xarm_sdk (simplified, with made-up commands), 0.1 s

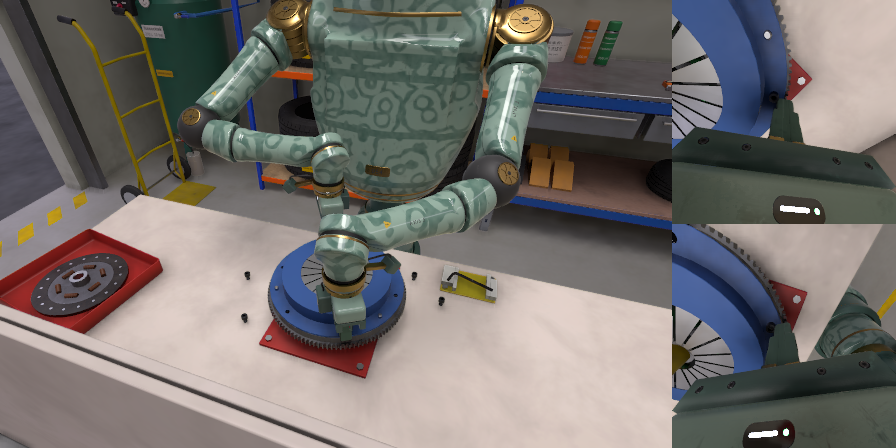R 268 -82 83, 0 -1 -100, -87 -49 0, 0. L 523 42 83, 1 2 -100, 88 48 2, 0. Base. Camera 922 169 642, -75 -27 -60, -33 94 -1
right.set_servo_cartesian([267.6, -82.1, 83.0, 179.8, -0.3, -60.3])
right.set_gripper_position(0)
left.set_servo_cartesian([522.9, 41.6, 83.0, 179.0, -0.9, 118.9])
left.set_gripper_position(0)
base.move(0.0, 0.0, 0.0)

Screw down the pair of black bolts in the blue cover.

right.set_servo_cartesian([254.9, -83.3, 83.6, 180.1, 0.1, -60.8])
right.set_gripper_position(201)
left.set_servo_cartesian([534.6, 43.9, 83.5, 179.6, -0.1, 118.4])
left.set_gripper_position(201)
base.move(0.1, 0.0, 0.0)
